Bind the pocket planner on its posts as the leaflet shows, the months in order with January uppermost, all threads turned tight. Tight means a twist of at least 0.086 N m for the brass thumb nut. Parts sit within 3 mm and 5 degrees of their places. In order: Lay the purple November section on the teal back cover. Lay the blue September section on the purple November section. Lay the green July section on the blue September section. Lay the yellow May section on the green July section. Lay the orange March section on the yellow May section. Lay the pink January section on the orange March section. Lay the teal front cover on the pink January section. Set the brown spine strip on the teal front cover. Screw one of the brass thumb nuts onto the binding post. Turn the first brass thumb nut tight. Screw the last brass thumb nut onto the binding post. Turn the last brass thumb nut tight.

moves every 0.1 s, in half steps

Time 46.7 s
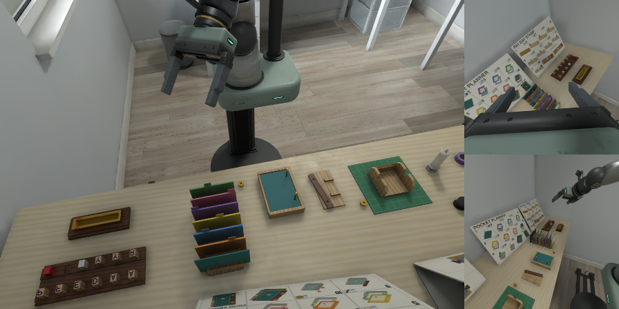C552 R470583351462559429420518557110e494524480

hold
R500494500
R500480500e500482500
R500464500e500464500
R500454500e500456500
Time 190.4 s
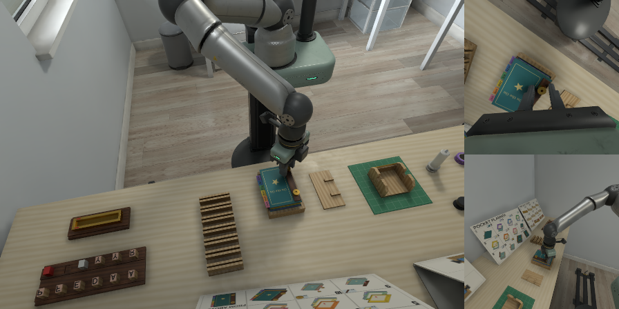C552 R526665364501600500559499581029e464566416

R500500500500390500500
R498500501500390500500
R500500500498390501500
R502502499500390500500e499506498
R500500500500390500500e502498499
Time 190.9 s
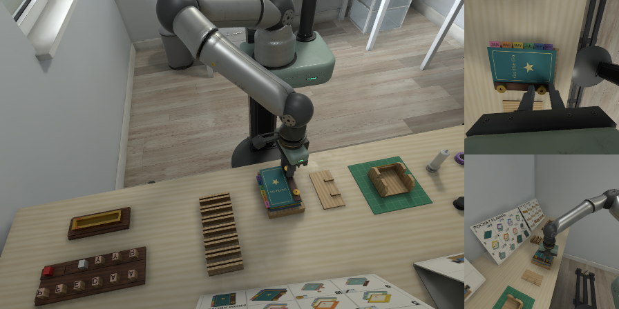C552 R526665364500600501460499592029e461571416

R500500500500390500500
R500500500500390500500e497508499
R500500500500390500500e504492500
R500500500500390500500
R500500500500390500500
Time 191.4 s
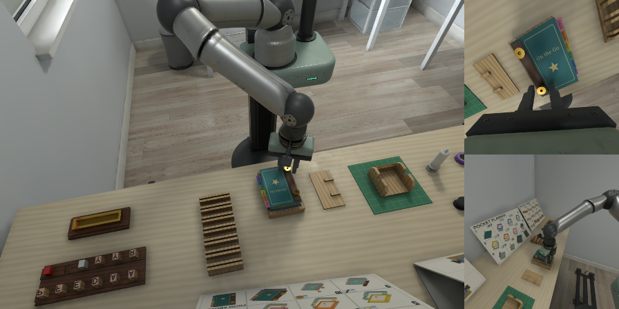C552 R526665364499600500401499511029e461571416

R500500500500390500500e503492501
R500500500499414498500
R500500500500460500500
R497500499500490500500
hold
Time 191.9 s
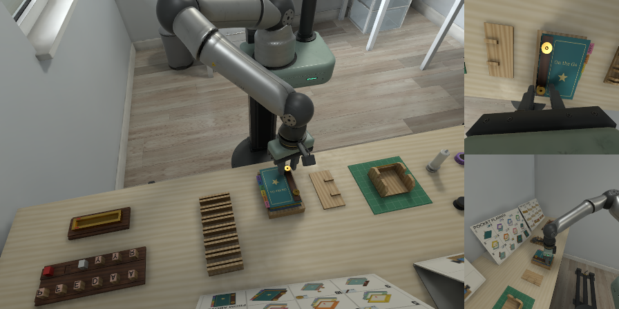C552 R526665364499600500407500462029e461571416

hold
R500500500500502500471
hold
hold
hold
R499500498500524500500
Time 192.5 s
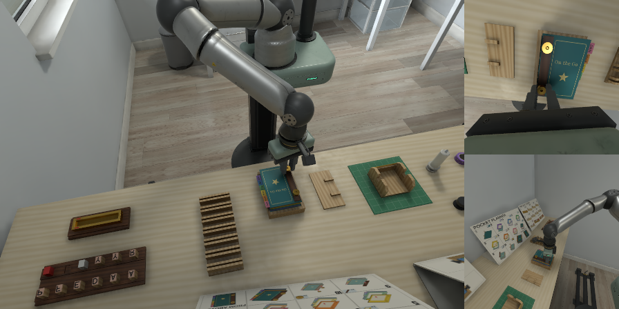C552 R526665364500600500407500463017e461571416

R497500499500568500500
R497500499500600500500
R498500501500610500500
R500502500501612502500
R500500500501612502500
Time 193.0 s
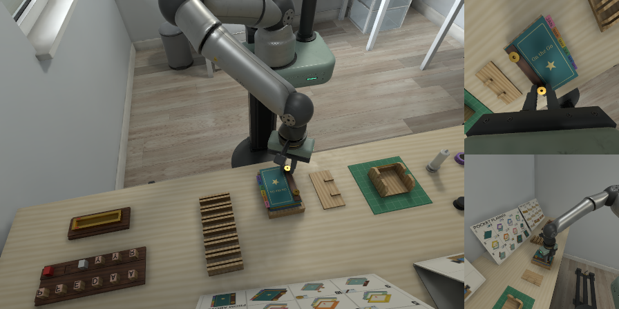C552 R526665364500600500411500546017e464566416

R499500498500610500500e525466498
R499500498500608500500
R499500498501610502500
R500500500501610502500
R500500500500610500500
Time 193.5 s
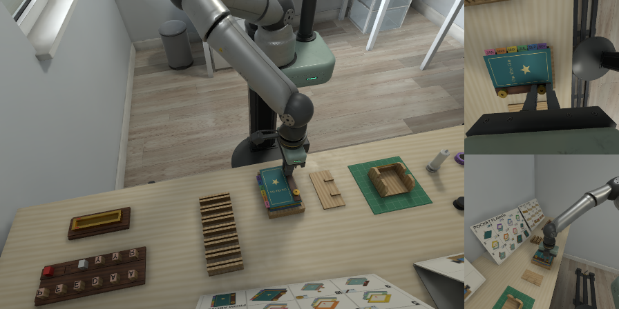C552 R526665364500600500495500600017e471557416

R500500500500610500500
R500500500500610500500
R499500498501608502500e539464499
R499500498501608502500
R499500498500610500500
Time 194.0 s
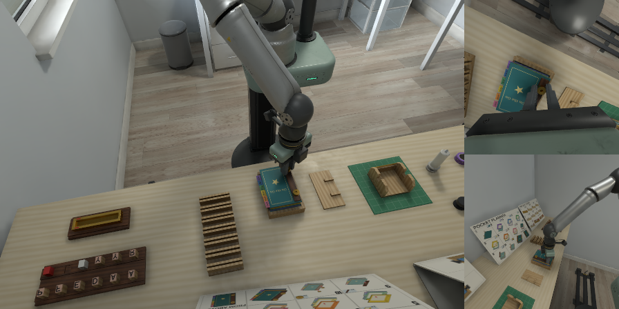C552 R526665364500600500584500555017e480548415

R499500498500610500500e518484501
R499500498500608500500e500498500
R499500498500610500500e503496501
R499500498500610500500e504498500
R499500498500608500500e496502502
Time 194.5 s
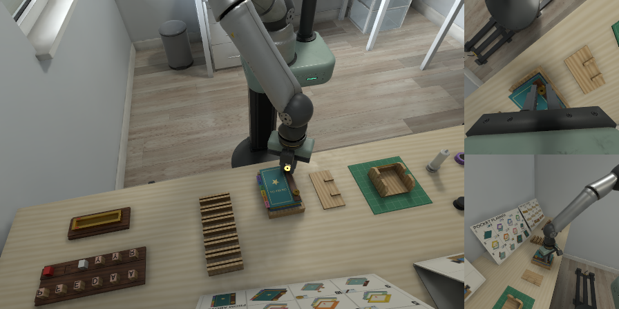C552 R526665364501600500589500455017e483546416

R497500499500608500500e496504500
R497500499500610500500e500500500
R497500499501610502500e500500500
R497500499501610502500e510494498
R497500499500610500500
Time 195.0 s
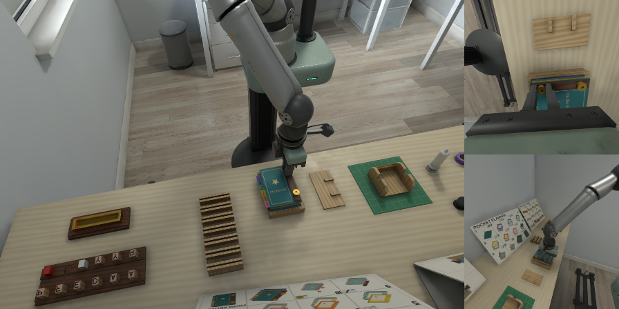C552 R526665364500600500517500401017e483545415

R497500499500584500500
R497500499499540503500
hold
hold
hold
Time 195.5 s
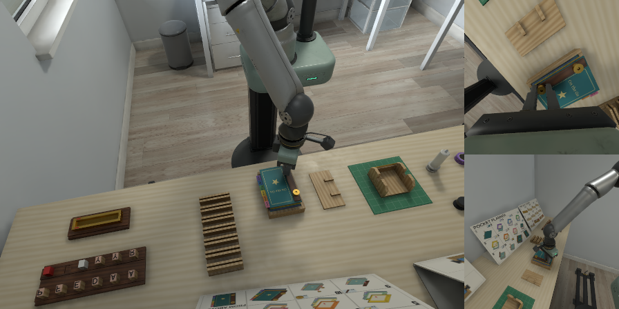C552 R526665364500600500468500405017e487543415

R497500499500498500512
hold
R500500500
hold
R500500500500476500500
